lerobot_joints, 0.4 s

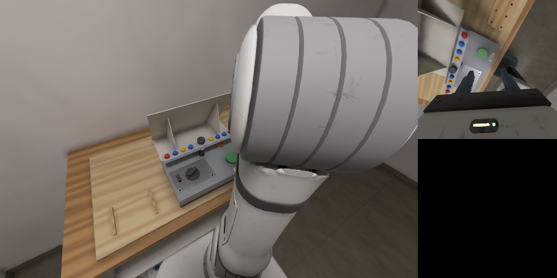R joints 38 -5 111 0 73 21, 351 -229 308, 1 -1 -100, -86 -51 -1, 61. Torso joints 504. Base. Camera -4 110 660, 64 -35 -69, -48 -88 0
{"j1.pos": 38.4, "j2.pos": -5.2, "j3.pos": 111.1, "j4.pos": 0.2, "j5.pos": 73.4, "j6.pos": 21.0, "grip.pos": 55, "t1.pos": 504.2, "forward.pos": 0.0, "left.pos": 0.0, "turn_left.pos": 0.0}

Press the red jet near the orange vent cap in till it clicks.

{"j1.pos": 38.7, "j2.pos": -6.0, "j3.pos": 111.0, "j4.pos": 0.2, "j5.pos": 74.5, "j6.pos": 20.6, "grip.pos": 100, "t1.pos": 504.2, "forward.pos": -0.1, "left.pos": 0.0, "turn_left.pos": 0.0}
